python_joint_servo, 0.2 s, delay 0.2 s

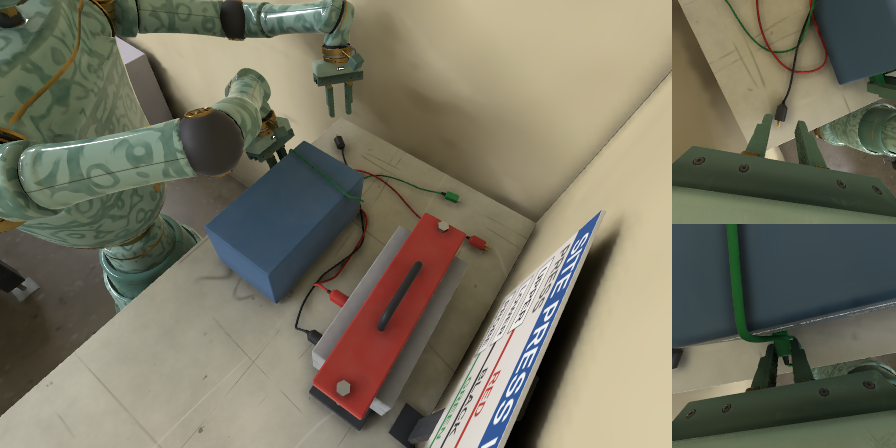R joints 107 -1 -114 95 -127 97 -71, 453 5 50, 27 -25 -93, -66 -75 0, 19. L joints 76 26 -52 73 113 -116 0, 599 148 116, 7 -33 -94, -98 -22 0, 33. Torso joints 323. Base. Camera 513 -596 742, 7 54 -84, 100 -7 3
right.servo_j([1.870, -0.025, -1.997, 1.652, -2.211, 1.693, -1.243])
right.gripper.move(0.019)
left.servo_j([1.319, 0.448, -0.901, 1.278, 1.970, -2.023, -0.004])
left.gripper.move(0.033)
torso.move(0.323)
base.move(0.000, 0.000, 0.000)

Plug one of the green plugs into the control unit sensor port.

right.servo_j([1.873, -0.024, -1.989, 1.655, -2.206, 1.694, -1.243])
right.gripper.move(0.030)
left.servo_j([1.367, 0.353, -1.058, 1.175, 1.903, -2.136, 0.068])
